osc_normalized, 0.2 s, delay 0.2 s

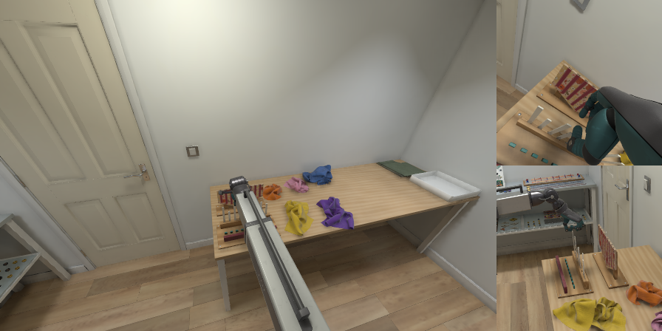R 759 56 1011, -6 0 -100, 99 -9 -6, 3, tips 18 32 104, 19 64 105, 6 36 86, -8 32 78, -18 32 70. Base. Camera 42 150 1694, 83 -20 -51, -23 -97 0

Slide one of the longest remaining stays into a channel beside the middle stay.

[0.004, 0.003, -0.123, -0.002, -0.001, -0.014, 0.93, 0.000, 0.000, 0.000, 0.000, -0.006, 0.000, 0.000, 0.000, 0.000, 0.000, 0.000, 0.000, 0.000, 0.000, 0.000, 0.000, 0.000, 0.000]
